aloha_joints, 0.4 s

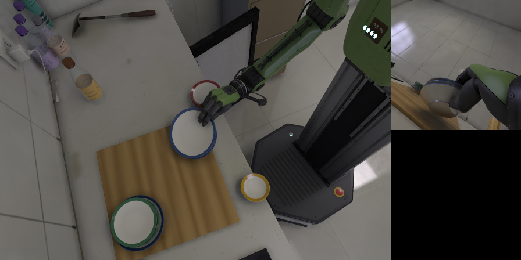R joints -29 14 92 38 12, 395 -207 494, 88 14 -44, 44 7 90, 13, tips 14 26 124, 24 54 125, 7 54 126, -11 43 56. Torso joints 799. Base. Camera 535 151 1254, -12 -41 -90, -86 49 -11
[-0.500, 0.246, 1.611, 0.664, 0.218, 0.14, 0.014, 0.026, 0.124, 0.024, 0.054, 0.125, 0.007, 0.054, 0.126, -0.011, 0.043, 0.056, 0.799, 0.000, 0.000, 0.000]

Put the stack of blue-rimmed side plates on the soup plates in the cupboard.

[-0.516, 0.267, 1.667, 0.637, 0.233, 0.00, 0.017, 0.049, 0.117, 0.021, 0.044, 0.121, 0.005, 0.042, 0.119, -0.011, 0.043, 0.056, 0.800, 0.000, 0.000, 0.000]
